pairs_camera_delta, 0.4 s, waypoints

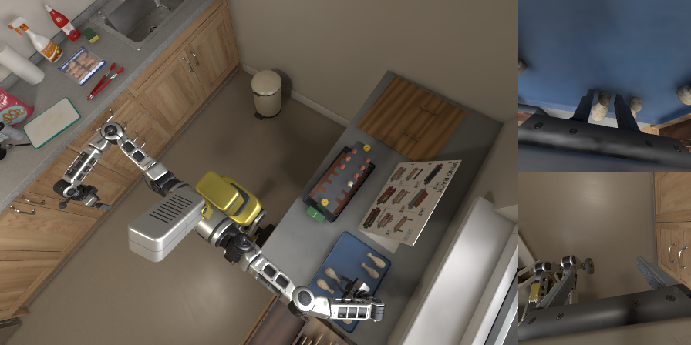R -760 132 1199, 9 32 94, -78 -57 27, 110. L 371 498 1128, -30 -6 95, -68 71 -17, 37. Base. Camera 1281, -9 -32 -94

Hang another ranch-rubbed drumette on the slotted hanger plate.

R: position x=+0 y=+0 z=+0 | L: position x=-1 y=+0 z=-1 grip=-37 | base forward=+0 left=+0 turn_left=+0.0
